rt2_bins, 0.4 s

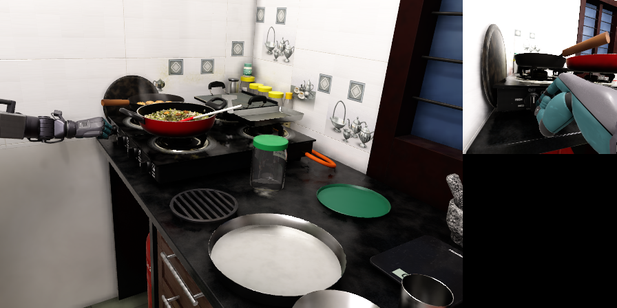R 637 470 873, 62 50 -60, 78 -33 53, 0, tips 22 45 80, 17 54 120, 6 36 87, -9 31 78, -19 32 71. Base. Camera 598 -943 1319, 33 87 -35, 94 -34 5

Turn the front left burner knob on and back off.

0 127 130 124 128 128 128 255 128 128 128 128 128 128 128 128 128 128 128 128 128 128 128 128 128 128
